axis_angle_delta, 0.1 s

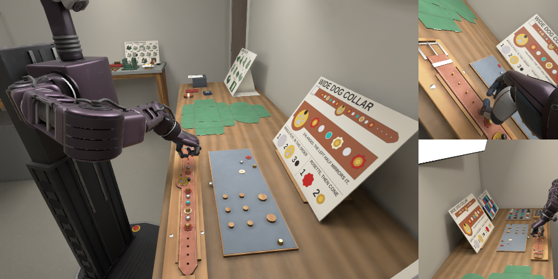R 388 32 932, -1 0 -100, 81 58 -1, 0, tips 15 30 91, 15 50 91, 5 36 61, -8 34 53, -18 33 48. Camera 642 -545 1339, -26 84 -48, 96 28 -4

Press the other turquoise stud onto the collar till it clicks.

position: 1.3 -0.8 0.2; rotation: 0.01 0.01 1.00 8.1; gripper: 1.0; thumb: 0.0 -0.7 0.0; index: -0.1 0.5 0.0; middle: 0.0 0.0 0.1; ring: 0.0 0.0 0.1; little: 0.0 0.0 0.1
